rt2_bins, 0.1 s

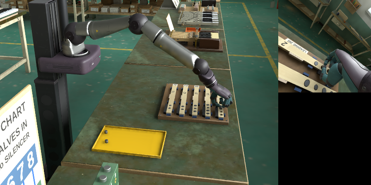R 811 -116 855, 0 0 -100, 100 -2 0, 3, tips 18 33 106, 18 58 108, 7 44 66, -10 42 59, -22 40 53. Base. Camera 697 -1621 1621, -17 89 -42, 98 18 0

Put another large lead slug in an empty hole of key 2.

0 128 128 126 128 128 128 255 128 128 128 128 128 128 128 128 128 128 128 128 128 128 128 128 128 128
